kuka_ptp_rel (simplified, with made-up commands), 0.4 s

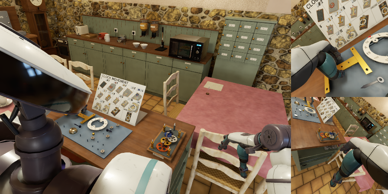R joints 10 55 26 124 75 -89 -10, 496 -455 251, 0 0 -100, 87 50 -1, 119, tips 21 -14 152, 30 130 154, 6 130 155. L joints 50 49 -26 70 63 -59 -15, 799 540 47, 0 0 -100, -97 23 0, 44, tips 21 -26 153, 34 -91 155, 9 -91 154. Torso joints 542. Base. Camera -108 -245 837, 83 25 -50, 30 -95 3

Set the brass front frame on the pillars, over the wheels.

R: PTP_REL {A1 0.05, A2 0.03, A3 -0.07, A4 0.00, A5 -0.02, A6 0.01, A7 0.04}
L: PTP_REL {A1 -0.02, A2 -0.05, A3 0.01, A4 -0.17, A5 0.04, A6 0.09, A7 -0.15}
L: GRIP(44.7)
